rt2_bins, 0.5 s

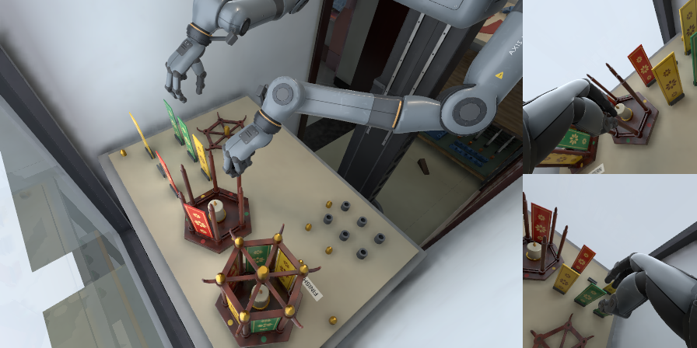R 584 -269 266, -1 1 -100, 100 0 -1, 34, tips 17 22 124, 26 72 125, 6 72 124, -13 41 67. L 590 -25 191, 6 1 -100, -100 7 -6, 2, tips 17 -38 123, 24 -54 124, 6 -58 125, -14 -43 56. Base. Camera 827 353 748, -39 -47 -79, -80 60 4

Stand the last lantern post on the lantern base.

0 128 128 128 128 128 128 165 128 128 128 128 128 128 128 128 128 128 128 128 128 128 128 128 128 128 228 128 135 129 128 122 129 128 121 129 128 128 128 128 128 128
